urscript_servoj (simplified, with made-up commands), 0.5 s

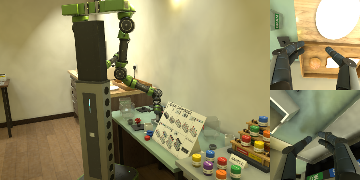R joints 68 -16 80 -44 -73 -52, 96 -475 792, 1 -20 -98, 100 9 -1, 16, tips 0 -17 145, 12 16 147, -12 16 146. L joints -12 18 91 -34 -86 -124, 607 176 1070, 0 0 -100, 66 75 0, 57, tips 0 38 146, 12 -37 147, -12 -37 147. Torso joints 824. Base. Camera -1669 -1146 1494, 87 44 -22, 44 -90 -4
right: servoj([1.1816, -0.2874, 1.4005, -0.7667, -1.2803, -0.9063])
right: rq_move(222)
right: set_thumb([0.000, -0.017, 0.145])
right: set_index([0.012, 0.016, 0.147])
right: set_middle([-0.012, 0.016, 0.146])
left: servoj([-0.2008, 0.3132, 1.5814, -0.5917, -1.5093, -2.1721])
left: rq_move(139)
left: set_thumb([0.000, 0.038, 0.146])
left: set_index([0.012, -0.037, 0.147])
left: set_middle([-0.012, -0.037, 0.147])
set_torso([0.824])
set_base([0.000, 0.000, 0.0000])

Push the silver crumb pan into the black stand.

right: servoj([1.1531, -0.3903, 1.3922, -1.0731, -0.9843, -0.9165])
right: rq_move(223)
left: rq_move(138)
left: set_thumb([0.000, 0.037, 0.146])
set_base([0.000, 0.000, 0.0003])
